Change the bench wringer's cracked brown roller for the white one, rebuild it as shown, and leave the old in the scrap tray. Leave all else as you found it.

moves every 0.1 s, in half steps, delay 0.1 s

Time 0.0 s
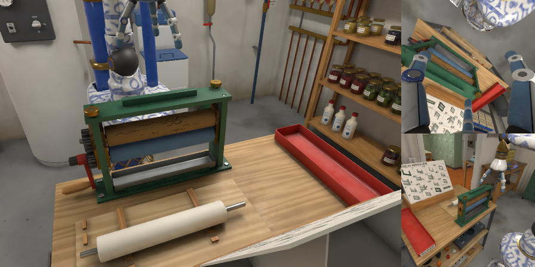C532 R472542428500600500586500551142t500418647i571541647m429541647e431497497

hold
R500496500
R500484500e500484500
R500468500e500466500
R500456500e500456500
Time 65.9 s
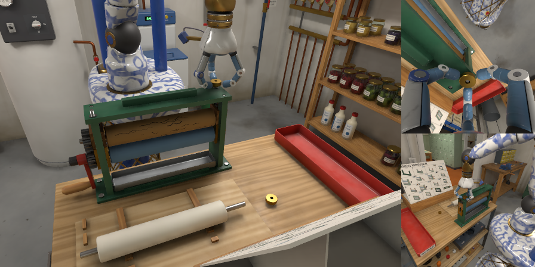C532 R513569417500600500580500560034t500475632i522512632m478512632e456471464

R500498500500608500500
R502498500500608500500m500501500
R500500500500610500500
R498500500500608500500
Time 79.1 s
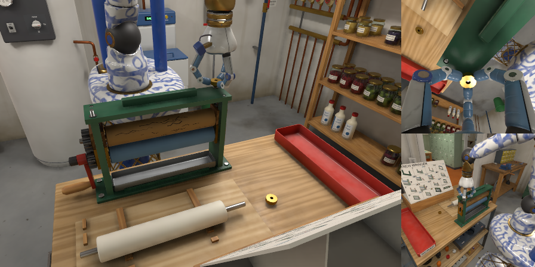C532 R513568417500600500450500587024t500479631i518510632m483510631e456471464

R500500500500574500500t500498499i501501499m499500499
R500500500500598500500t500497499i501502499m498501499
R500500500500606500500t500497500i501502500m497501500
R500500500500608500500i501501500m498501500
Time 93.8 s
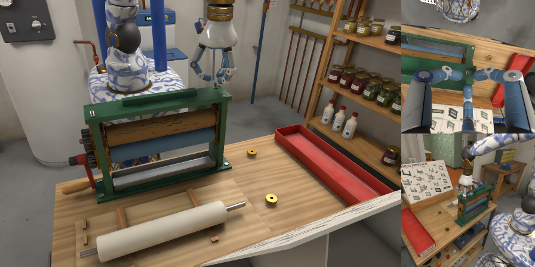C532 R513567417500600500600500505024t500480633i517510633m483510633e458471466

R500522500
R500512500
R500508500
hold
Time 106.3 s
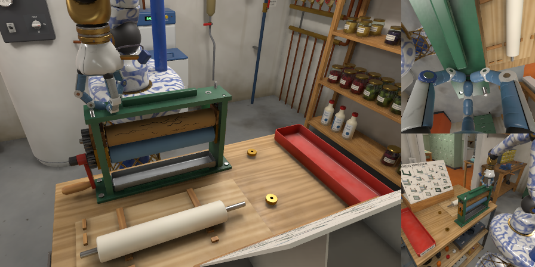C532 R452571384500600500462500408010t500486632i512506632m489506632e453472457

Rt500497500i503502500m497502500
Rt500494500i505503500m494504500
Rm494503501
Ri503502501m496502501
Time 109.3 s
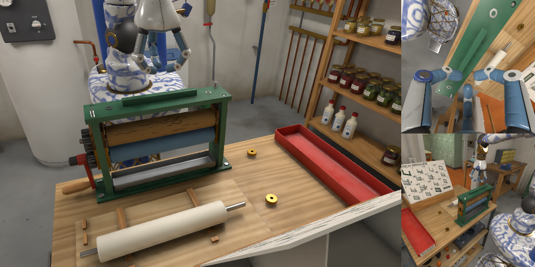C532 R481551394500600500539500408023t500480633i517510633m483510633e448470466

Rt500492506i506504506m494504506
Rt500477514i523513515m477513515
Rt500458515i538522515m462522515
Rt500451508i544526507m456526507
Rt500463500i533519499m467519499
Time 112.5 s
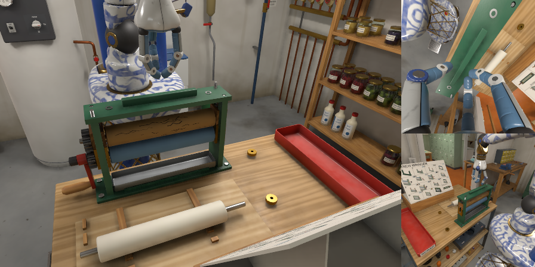C532 R481551394500600500539500408024t500459647i508505647m492505647e448470466

R500522500499500498500
R500538498495498497500
R500552498492498498500
R500554498
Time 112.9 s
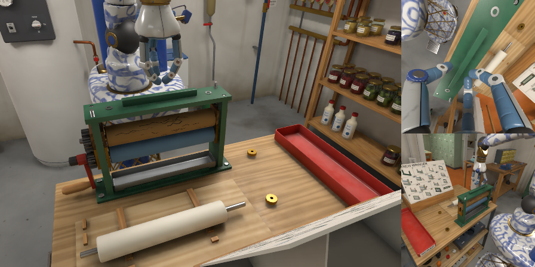C532 R481556393501600498539498408024t500459647i508505647m492505647e448470466

R500546498
R500528502
R499512506
hold
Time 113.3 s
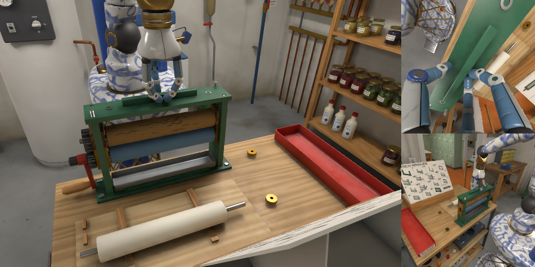C532 R481566393501600496540496408024t500459647i508505647m492505647e451470464

hold
hold
Rt500505500i496497500
hold
Rt500505500i496497500
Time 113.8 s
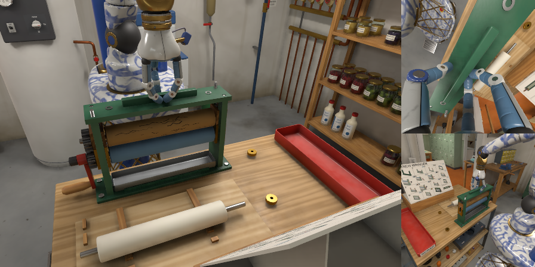C532 R481566394501600496540496408023t500460647i508505647m492505647e451470464

Rt500505500
Rt500505500
Rt500505500
Rt500505500
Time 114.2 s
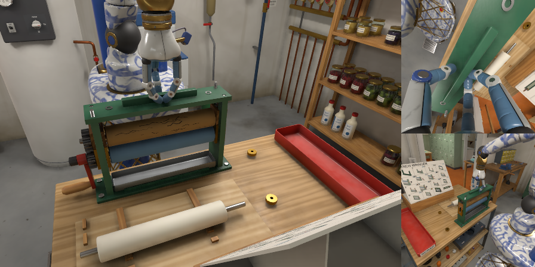C532 R481566394501600496540496408017t500467647i506504648m491505647e451470464

Rt500505500
Rt500505500
Rt500505500
Rt500505500
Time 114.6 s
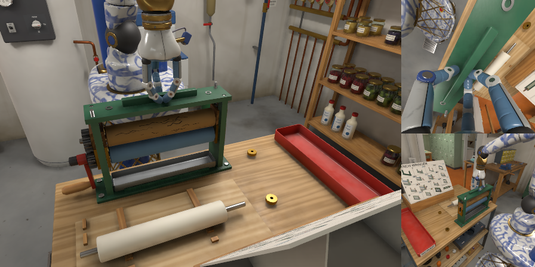C532 R481566394501600496540496408013t500473647i506504648m491505647e450470464

Rt500501499i497497498m501499499
Rt500514494i480487486m518489488
Rt500528485i466479467m533481471
Rt500536477i460475451m539477456
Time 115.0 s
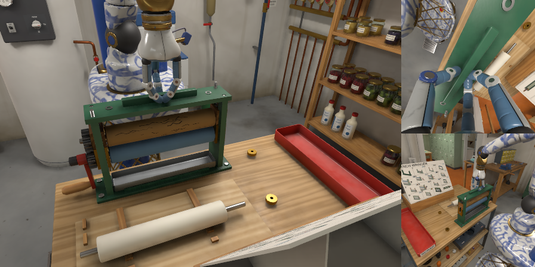C532 R481566394501600496540496408007t500477646i504503647m494503645e451470464

hold
Ri460476451
Ri460476452m538478458
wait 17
R498496500
hold
hold
R500496500
hold
R500494500
R500490500
R500482500
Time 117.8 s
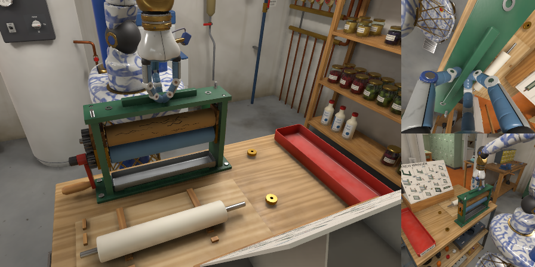C532 R481566394501600496540496408006t500478645i503503647m494503645e450470464

R500474500
R498466500
R498458500
R496450499
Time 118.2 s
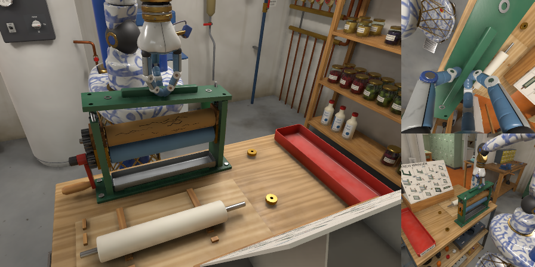C532 R482561394501600496540496408006t500478645i504503647m495503645e449470465

R494452500
R494464499500500498500
R498480500
hold
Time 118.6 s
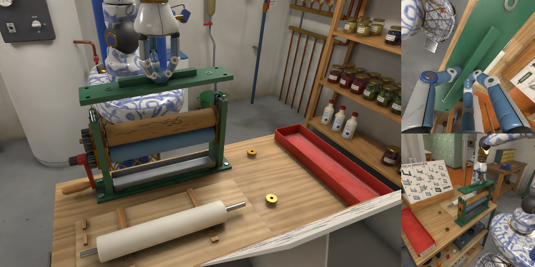C532 R481554394502600496539495408006t500478645i503503647m494503645e446469467

hold
R500494502
hold
hold
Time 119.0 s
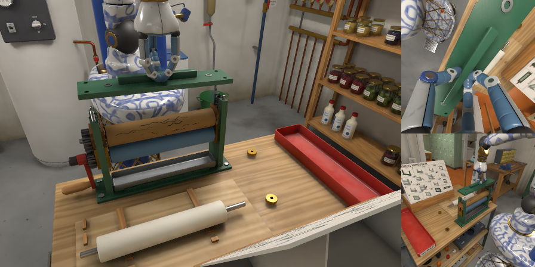C532 R481554394502600496540495408006t500478645i503503647m494503645e446469467

hold
hold
hold
hold
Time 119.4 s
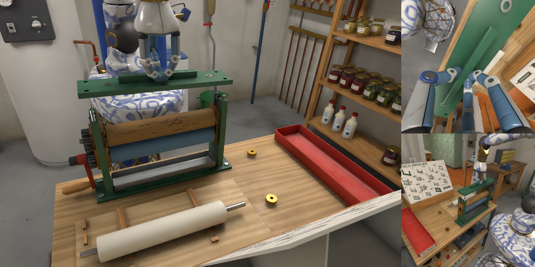C532 R481554394502600496540495408006t500478645i503503647m494503645e446469467

R500496502
hold
hold
hold
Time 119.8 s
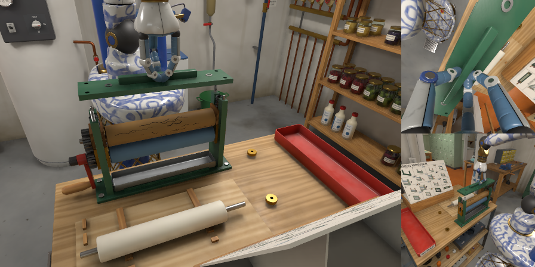C532 R481554394502600496540496408006t500478645i503503647m494503645e446469467

R499494485
R498492467
R497492437e558512465
R496496415e575522447
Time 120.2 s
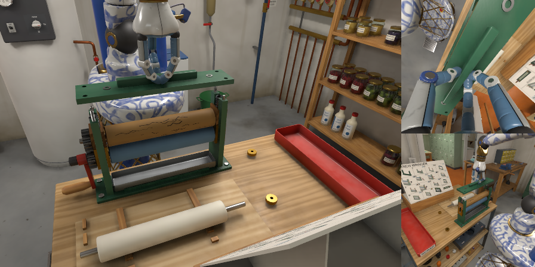C532 R481553389502600496540496408006t500478645i503503647m494503645e448470465

R499510405
R494530408
R495556429
R497576452
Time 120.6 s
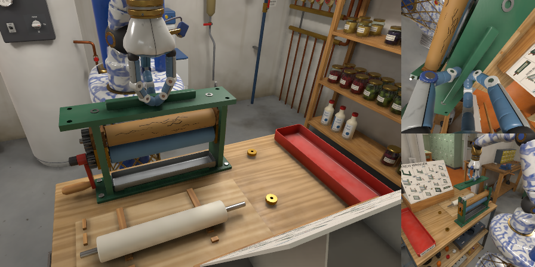C532 R481561367502600497540497408006t500478645i503503647m494503645e466478448

R498586475
R498590491
R498592501
R499592504
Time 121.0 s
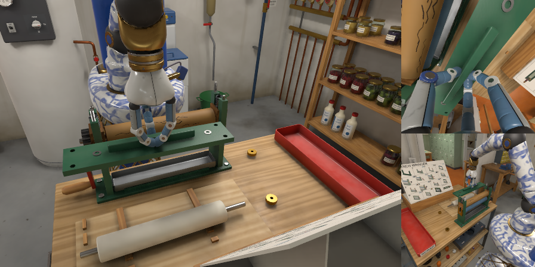C532 R480582364502600497540496408006t500478645i503503647m494503645e472484439

R500592502
R500592502e525534467
R499590504
R499588504
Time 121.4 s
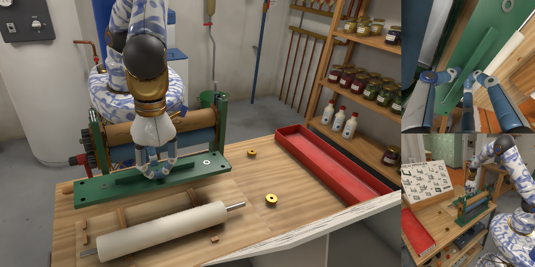C532 R481601364502600497540496408006t500478645i503503647m494503645e475490434

R500578502
R498564501
R499540504
R499518504
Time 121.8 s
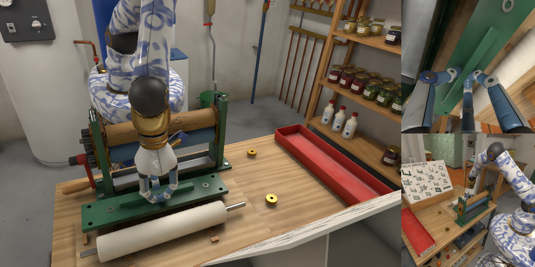C532 R480619364502600497539496408006t500478645i503503647m494503645e478499425

R500506502
R500502502
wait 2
R500504500t500499498i487491489m507496496
Rt500477500i505502500m497502502
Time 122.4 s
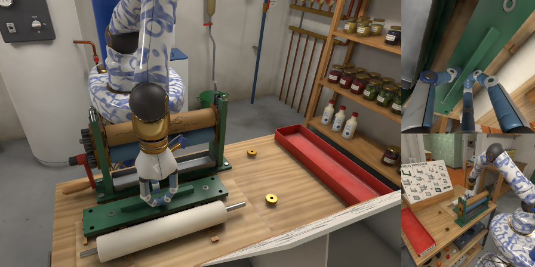C532 R480620364502600496539496408006t500478645i503503647m494503645e478500424

Rt500478499
R499502504t500475499m499502501
Rt500472497m499502500
Rt500489500i502501501m498502501
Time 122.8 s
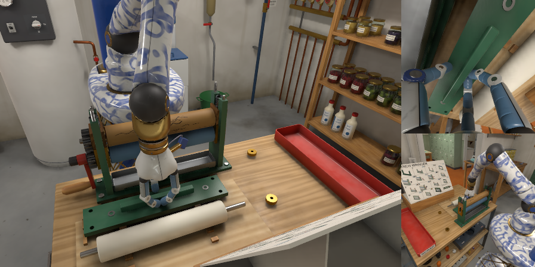C532 R480620364502600496539496408025t500455644i507505646m492504646e478500424

Rt500506502i503501501m497502501
Rt500514503i505501502m497502502
Rt500511501m496502502
Rt500506500i506500502
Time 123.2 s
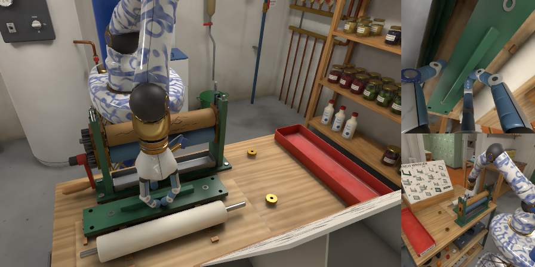C532 R480620364502600496539496408030t500450646i508505646m492505646e478500424

hold
hold
R500498500i498500500m501499500
R500490498i497500500m502498500
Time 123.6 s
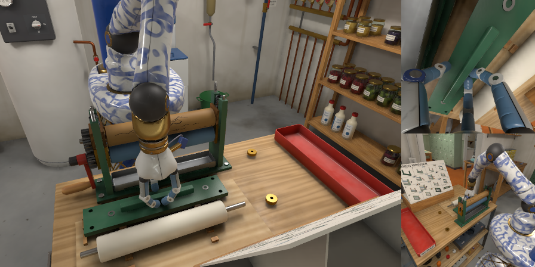C532 R480620364502600496539496408028t500456646i510505647m490506647e478499424

R500468498i496500499
R500446500t500499501i499500500m501500500
R500424502t500498501
R500406500i501500500m499501500e491460543
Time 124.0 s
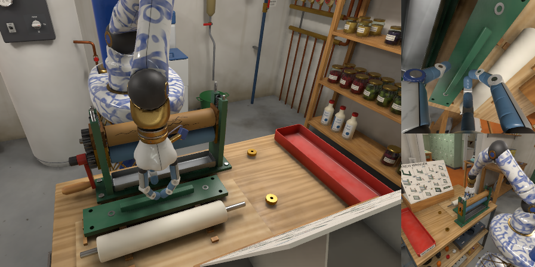C532 R480611364502600496539496408026t500455646i508505647m492504647e477496427

R500396500
R500394500500498500500t500499500
R498394500500488502500
R500394502501474502500
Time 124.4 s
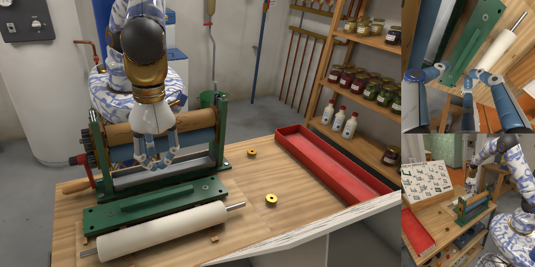C532 R480589364503600495541495409028t500454647i508505647m491505647e474487436

R501394502503460503500
R505398505501448502500
R520410526501438504500
R539428549501434504500
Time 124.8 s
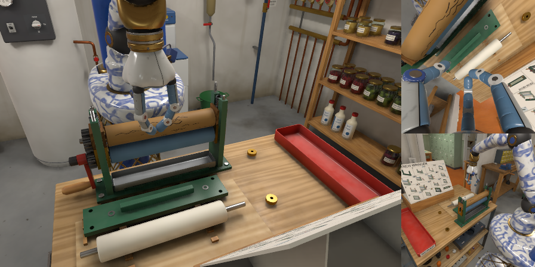C532 R481566365502600496568496427028t500454647i508505647m491505647e467480443

R556458565501436502500
R563484578503442503500
R566496582503446503500
R568498583501446502500
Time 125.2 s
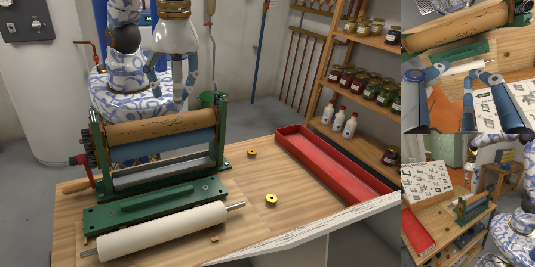C532 R495558383501600498595499470028t500454647i508505647m491505647e461474455

R568498583502448500500
R566498582504448501500
R566500582504448501500
R565502580502448500500
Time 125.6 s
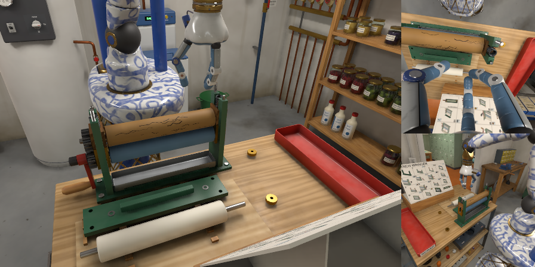C532 R510558401500600499599500510028t500454647i508505647m491505647e459472462

R553514567502452500500
R541526551504458501500
R522528526502474500500
R506522508
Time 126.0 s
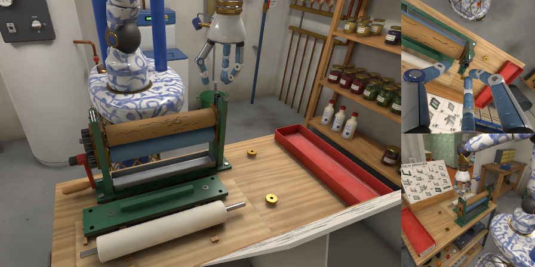C532 R518562412500600500592500538028t500454647i508505647m491505647e460472463

Re507502504
hold
R502500500
hold
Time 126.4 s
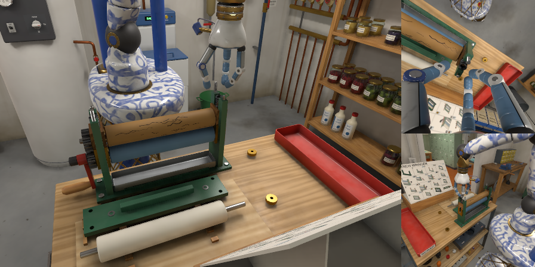C532 R519564413500600500592500539028t500454647i508505647m491505647e462473464

hold
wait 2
R500512498t500505500i495497500m505497500
R502524499
R504538501t500505500
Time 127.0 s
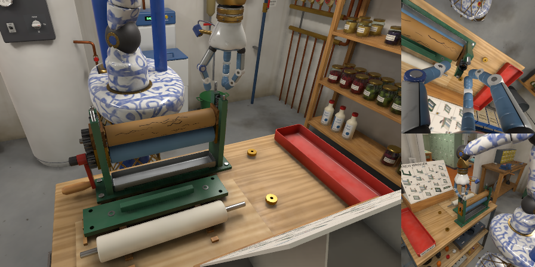C532 R519567412500600500592500539023t500457647i507504648m493504648e463473463

R502546500t500505500
R498534500t500505500
R496516499t500505500
R496506499t500505500
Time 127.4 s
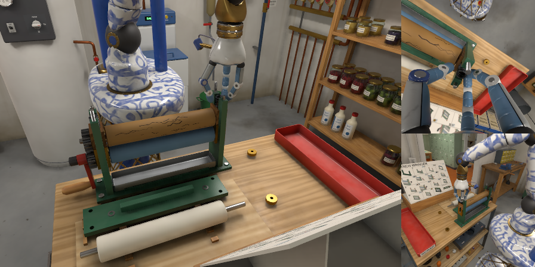C532 R519574412500600500592500539019t500462647i506503648m493503648e465474462

Rt500505500
Rt500505500
Rt500505500
Rt500505500
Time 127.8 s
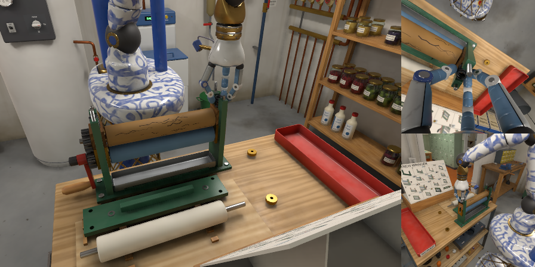C532 R519574412500600500592500539014t500468647i506503648m493503648e466474462

Rt500501500m504499498
Rt500503499i492496496m508496496
Rt500506498i488494493m512494493
Rt500509497i485493491m515492491
